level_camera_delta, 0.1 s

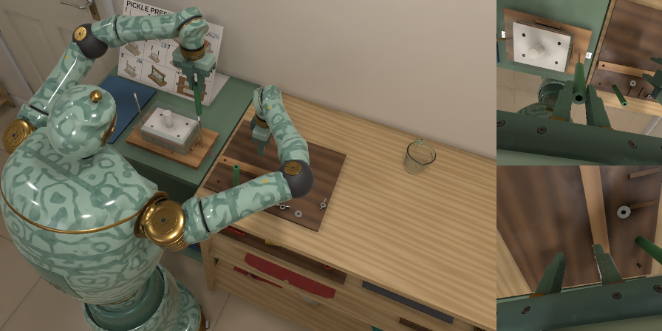R 73 1013 821, 0 100 -1, -37 -1 -93, 42. L -135 821 890, -1 100 0, 92 1 -40, 19. Base. Camera 1123, 2 81 59, 100 -2 0

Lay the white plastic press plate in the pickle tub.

R499500500 L498503501500500500481 B500500500
